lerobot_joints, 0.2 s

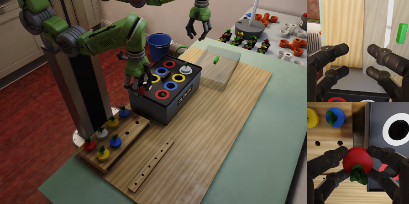R joints -7 -11 68 62 104 165 22, 495 -147 186, 1 -1 -100, 0 100 -1, 25, tips 19 -20 146, 18 21 146, -18 19 146, -18 -19 146. L joints 15 -11 83 40 120 148 -71, 502 312 199, 0 0 -100, 100 8 0, 25, tips 19 20 146, 18 -20 146, -18 -21 146, -18 21 146. Torso joints 813. Base. Camera 934 -642 774, -43 56 -71, 82 58 -3
{"right_j1.pos": -7.1, "right_j2.pos": -10.8, "right_j3.pos": 67.8, "right_j4.pos": 61.8, "right_j5.pos": 104.3, "right_j6.pos": 165.0, "right_j7.pos": 21.6, "right_grip.pos": 20, "right_thumb_x.pos": 18.6, "right_thumb_y.pos": -20.3, "right_thumb_z.pos": 146.0, "right_index_x.pos": 18.4, "right_index_y.pos": 20.6, "right_index_z.pos": 146.0, "right_middle_x.pos": -18.4, "right_middle_y.pos": 19.3, "right_middle_z.pos": 146.1, "right_ring_x.pos": -18.4, "right_ring_y.pos": -19.5, "right_ring_z.pos": 146.0, "left_j1.pos": 15.1, "left_j2.pos": -10.8, "left_j3.pos": 83.0, "left_j4.pos": 40.4, "left_j5.pos": 119.7, "left_j6.pos": 148.1, "left_j7.pos": -70.7, "left_grip.pos": 20, "left_thumb_x.pos": 18.6, "left_thumb_y.pos": 20.3, "left_thumb_z.pos": 146.1, "left_index_x.pos": 18.4, "left_index_y.pos": -20.4, "left_index_z.pos": 146.3, "left_middle_x.pos": -18.4, "left_middle_y.pos": -20.7, "left_middle_z.pos": 146.3, "left_ring_x.pos": -18.4, "left_ring_y.pos": 20.8, "left_ring_z.pos": 146.3, "t1.pos": 813.5, "forward.pos": 0.0, "left.pos": 0.0, "turn_left.pos": 0.0}

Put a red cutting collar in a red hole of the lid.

{"right_j1.pos": -14.2, "right_j2.pos": -11.0, "right_j3.pos": 72.5, "right_j4.pos": 57.1, "right_j5.pos": 104.4, "right_j6.pos": 165.3, "right_j7.pos": 28.5, "right_grip.pos": 8, "right_thumb_x.pos": 18.6, "right_thumb_y.pos": -14.3, "right_thumb_z.pos": 144.0, "right_index_x.pos": 18.4, "right_index_y.pos": 11.6, "right_index_z.pos": 143.0, "right_middle_x.pos": -18.4, "right_middle_y.pos": 9.3, "right_middle_z.pos": 143.1, "right_ring_x.pos": -18.4, "right_ring_y.pos": -9.5, "right_ring_z.pos": 143.0, "left_j1.pos": 15.1, "left_j2.pos": -10.8, "left_j3.pos": 83.0, "left_j4.pos": 40.4, "left_j5.pos": 119.7, "left_j6.pos": 148.1, "left_j7.pos": -70.7, "left_grip.pos": 20, "left_thumb_x.pos": 18.6, "left_thumb_y.pos": 20.4, "left_thumb_z.pos": 146.1, "left_index_x.pos": 18.4, "left_index_y.pos": -20.5, "left_index_z.pos": 146.2, "left_middle_x.pos": -18.4, "left_middle_y.pos": -20.8, "left_middle_z.pos": 146.3, "left_ring_x.pos": -18.4, "left_ring_y.pos": 21.0, "left_ring_z.pos": 146.3, "t1.pos": 813.4, "forward.pos": 0.0, "left.pos": -0.1, "turn_left.pos": 0.0}
